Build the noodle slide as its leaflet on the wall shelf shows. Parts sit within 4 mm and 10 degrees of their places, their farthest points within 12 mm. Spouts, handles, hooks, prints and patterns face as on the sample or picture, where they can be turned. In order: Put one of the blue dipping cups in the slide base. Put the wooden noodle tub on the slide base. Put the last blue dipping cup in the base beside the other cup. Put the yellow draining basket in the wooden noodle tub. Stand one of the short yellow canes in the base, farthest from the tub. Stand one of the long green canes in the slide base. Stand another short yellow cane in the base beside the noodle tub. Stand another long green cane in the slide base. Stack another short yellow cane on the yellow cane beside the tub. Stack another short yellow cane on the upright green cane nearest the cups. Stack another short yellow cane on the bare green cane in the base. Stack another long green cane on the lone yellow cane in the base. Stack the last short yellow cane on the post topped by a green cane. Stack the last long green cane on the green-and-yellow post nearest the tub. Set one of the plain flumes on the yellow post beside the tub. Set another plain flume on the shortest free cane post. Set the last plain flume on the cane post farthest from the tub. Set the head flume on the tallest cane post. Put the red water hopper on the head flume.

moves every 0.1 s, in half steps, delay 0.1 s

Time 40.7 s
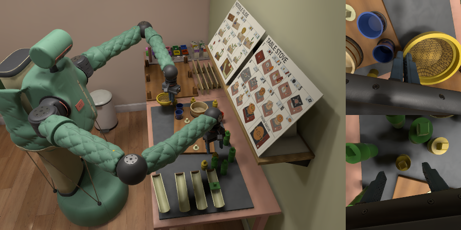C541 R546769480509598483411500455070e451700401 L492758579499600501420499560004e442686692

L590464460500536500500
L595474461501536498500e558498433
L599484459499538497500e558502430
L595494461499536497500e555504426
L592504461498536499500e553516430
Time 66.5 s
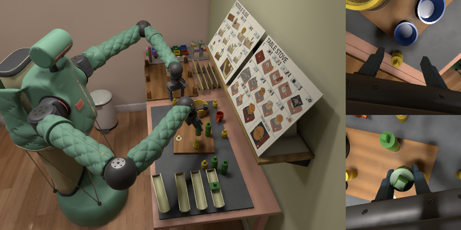C541 R521755512534592519546501411032e442693390 L494763592501600500411500455070e431689702

R404522524499474502500 L486524539502498501500
R419526515499478502500 L488520521
R443522509499484502500 L494510508
R462516506499490502500 L498502503500500500500
R478508504
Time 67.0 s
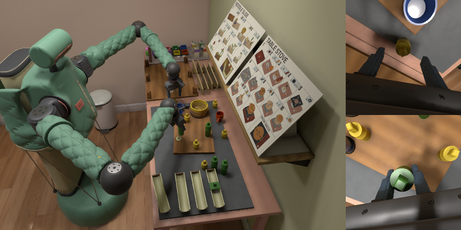C541 R500761517529593524562500422032e439695387 L491769600500600500411500454070e427691706

R488502499500498500500
R496498499
hold
hold
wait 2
R498498496 L498496496
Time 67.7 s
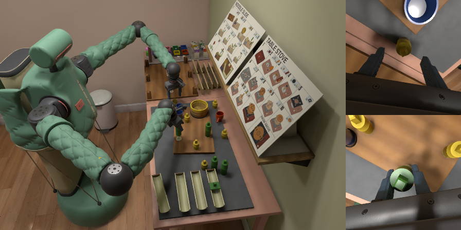C541 R499762518529593524564500423032e439695387 L492769600500600500411500454070e427691706

hold
hold
L499498497
hold
R499500497
R499506497
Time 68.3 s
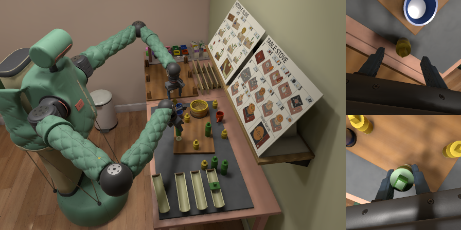C541 R499762517529593524564500423032e439696387 L492769599500600500411500454070e427691706

R497516498498500499500 L497498498
R497526498 L497508498
R497532498 L498520499
R498526499 L498540499
R498522499 L498554499
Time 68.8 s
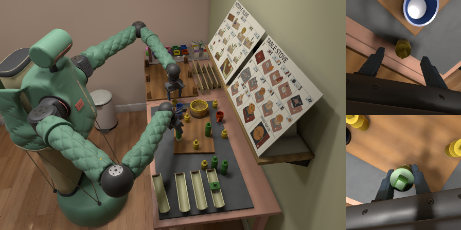C541 R499768517529593524564500423032e440699387 L492772599500600500411500454070e428693705

R498524499e507512507 L498556499
R500524500 L498544499
R500522500 L498530499
R500522500 L498516499500500500460
R502526501 L500508500500500500460
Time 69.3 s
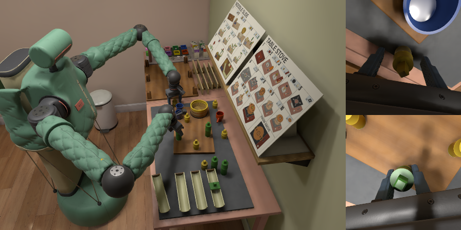C541 R499771517529593523564499423032e440700387 L491784599500600500411500454070e429698704

R502528501 L500500500500500500460
R500516500 L500498500500500500460
R499504497 L501498498500500500490
R498500499 L498496499500500500490
L498496499501500498490
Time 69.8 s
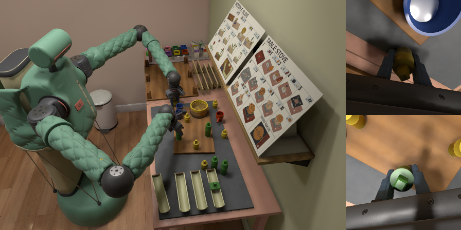C541 R499771517529593523564499423032e440700387 L492785599500600500411500454032e429698705

R498500499
hold
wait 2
R498500499500500500522
hold
hold
